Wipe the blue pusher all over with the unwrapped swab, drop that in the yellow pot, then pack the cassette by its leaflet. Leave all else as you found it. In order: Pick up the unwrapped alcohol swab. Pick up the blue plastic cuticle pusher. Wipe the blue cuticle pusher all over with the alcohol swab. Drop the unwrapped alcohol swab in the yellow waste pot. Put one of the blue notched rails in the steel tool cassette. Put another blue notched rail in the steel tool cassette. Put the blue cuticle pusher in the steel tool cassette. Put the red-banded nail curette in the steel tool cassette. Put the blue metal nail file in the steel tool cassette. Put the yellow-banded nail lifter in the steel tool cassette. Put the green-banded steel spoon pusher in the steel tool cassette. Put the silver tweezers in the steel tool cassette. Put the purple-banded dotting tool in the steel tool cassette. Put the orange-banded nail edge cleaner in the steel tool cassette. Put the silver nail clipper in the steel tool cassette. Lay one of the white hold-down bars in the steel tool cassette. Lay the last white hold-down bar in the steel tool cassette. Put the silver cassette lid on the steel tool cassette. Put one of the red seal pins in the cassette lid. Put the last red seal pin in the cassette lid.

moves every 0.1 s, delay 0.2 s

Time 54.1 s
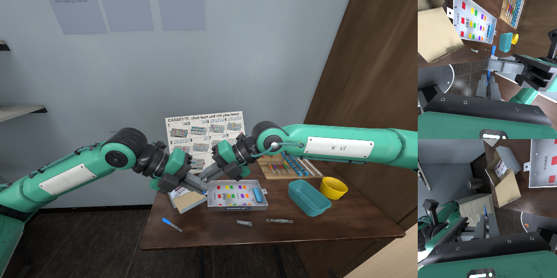C529 R495577326424565499565576502007e628543309 L499576315577564501564423502006e373580305

R500500497499500501500
hold
hold
R500499498
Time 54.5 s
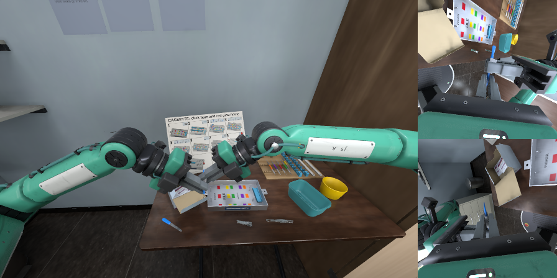C529 R495577324423564498564577502007e628543309 L499576315577564502564423502006e373580305

hold
hold
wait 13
R499499497500500505500 L500499499501500494500
R499499495500499511500 L500499499501500488500
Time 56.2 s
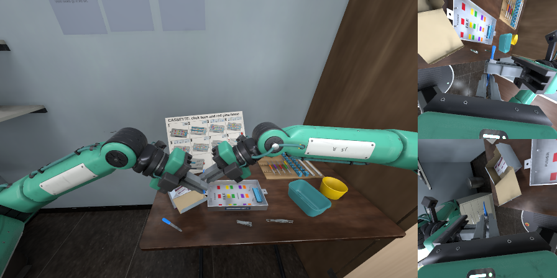C529 R495577324423564498564577502007e628543309 L499576315577564502564423502006e373580305

R499499495499499517500e515527491 L501499500501499483500
R499497496499500521508e516534489 L501498501501499480500
R498497497499500523500 L500499500501499478500
R498497497499499524508 L500499500502499477500
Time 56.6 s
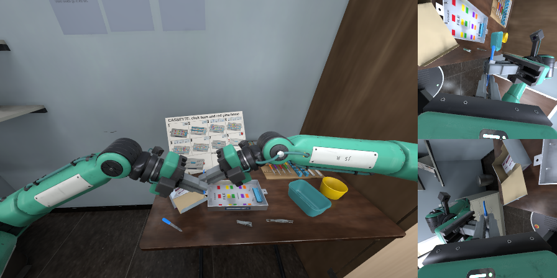C529 R494577324413549497549587502008e632550306 L499576315587549502549413502006e369587300

R499497498499499523500 L500499500502500477500
R500497498499500522500 L500499500501500478500
R500498498500500519500 L500499500501500481500e503534476
R500498498500500515500 L500499500501499485500
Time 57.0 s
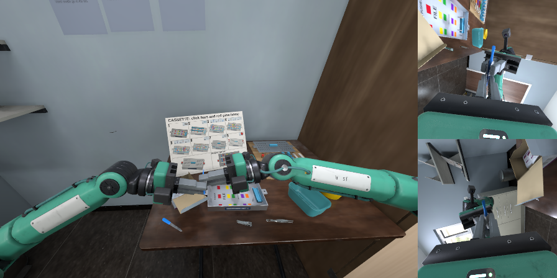C529 R494576323402519496519598500009e637571302 L499575315598518502518402501006e365602288

R500498499500500509500 L500499500500499491500
R500499499500500504500
hold
L500500499
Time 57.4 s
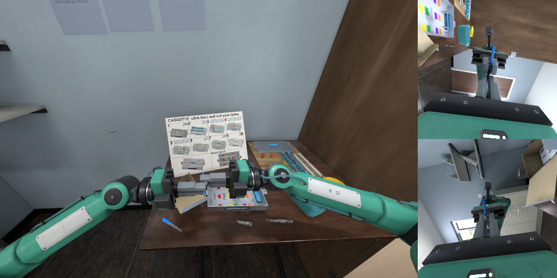C529 R494575323400501496501600500008e636590298 L499575316600500503500400501006e367614280

hold
hold
L500499499500500500540
L500499499500500500540
L500500499500500500534
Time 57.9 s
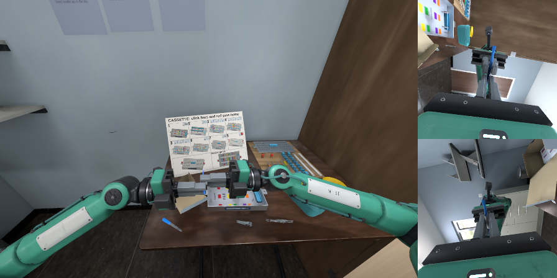C529 R494575323400500496500600500008e636591297 L499575316600500503500400500006e367614280

hold
L500499499
hold
L500499502
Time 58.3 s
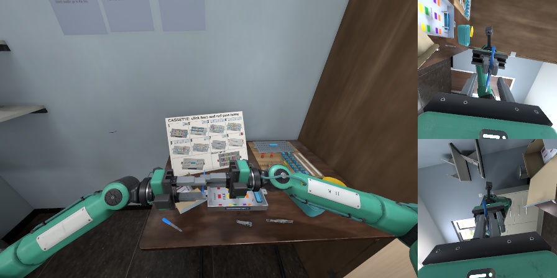C529 R494575323400500496500600500008e636591297 L499575316600500503500400501048e367614279

L499499508
L498499516
L497500525
L497500529
L498500525e508502509
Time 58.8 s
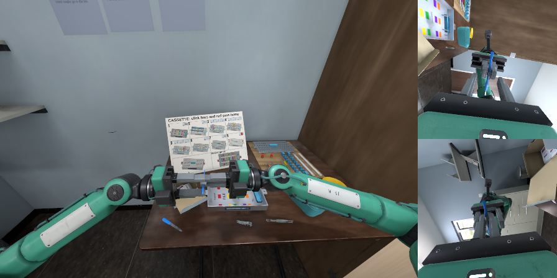C529 R494575323400500496500600500008e636591297 L499575320600500503500400501048e368615281

L498499516
L499499506
L500499501
L500499499501500500460
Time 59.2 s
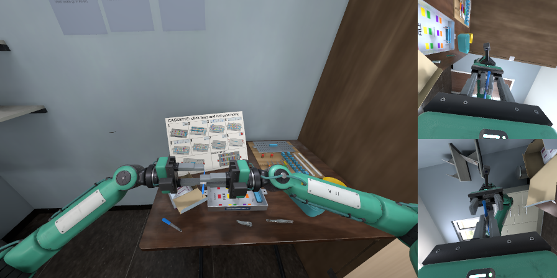C529 R494575323400500496500600500008e636591297 L498575329600500503500400501048e372616284

L500499499501500500460
L500499499500500500462
hold
hold
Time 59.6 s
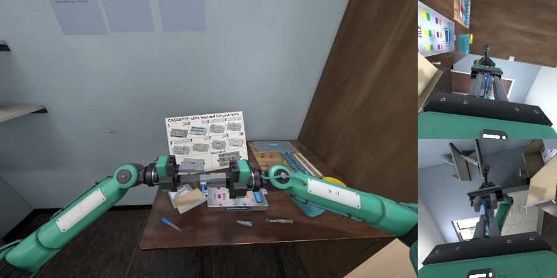C529 R494575323400500496500600500008e636591297 L498575331600500503500400500016e372616284

hold
hold
hold
L500500499501500500513
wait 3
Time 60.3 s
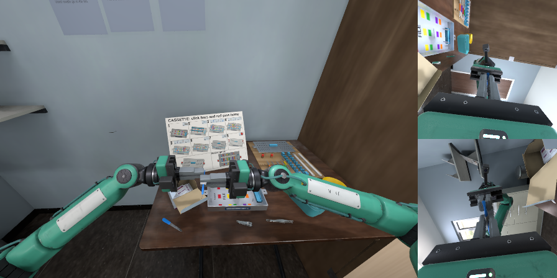C529 R494575323400500496500600500008e636591297 L498575331600499503499400500006e372616284

L501499499
L503499499500503501500
L505499498500505501500
L506499499500505500500
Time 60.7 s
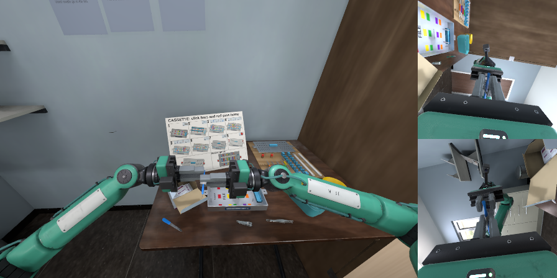C529 R494575323400500496500600500008e636591297 L498575331600500502500400500018e372617284

L504499499500504499500
L502499499
hold
L500500498500500500483
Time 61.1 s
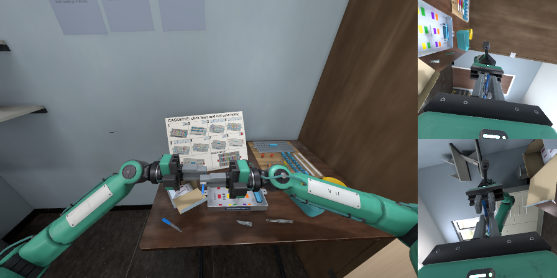C529 R494575323400500496500600500008e636591297 L500575330600499496499400500018e376618287

hold
hold
hold
hold
